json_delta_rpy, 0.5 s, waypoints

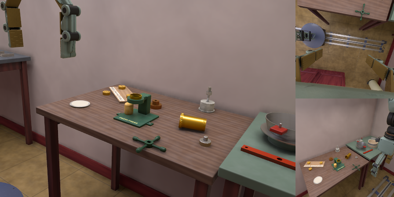R -22 -652 1098, 0 0 -100, 0 -100 0, 176. Camera -398 -1178 1198, 81 49 -31, 53 -84 7

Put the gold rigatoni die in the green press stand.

{"arm": {"position": {"x": 42.0, "y": -19.7, "z": -0.6}, "rotation": {"roll": 0.2, "pitch": 0.2, "yaw": 3.8}}}
